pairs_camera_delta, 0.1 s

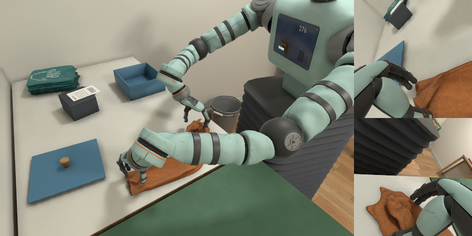R 69 16 804, 0 80 60, 92 24 -32, 60, tips 13 3 104, 18 76 106, 3 76 106. L -120 160 617, 0 80 60, 79 37 -48, 50, tips 12 -8 105, 18 -71 106, 3 -69 106. Base. Camera 1335, 0 -80 -60

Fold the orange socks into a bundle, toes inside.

R: position x=-2 y=-2 z=-16 rotation rx=+0.0 ry=+5.0 rz=+3.7 grip=+2 thumb thumb_x=+0 thumb_y=-1 thumb_z=+0 index index_x=+0 index_y=+1 index_z=+0 middle middle_x=+0 middle_y=+1 middle_z=+0 | L: position x=+7 y=-6 z=-6 rotation rx=+0.1 ry=-0.4 rz=-0.7 grip=+3 thumb thumb_x=+0 thumb_y=+1 thumb_z=+0 index index_x=+0 index_y=+0 index_z=+0 middle middle_x=+0 middle_y=-3 middle_z=+0 | base forward=+0 left=+0 turn_left=+0.0
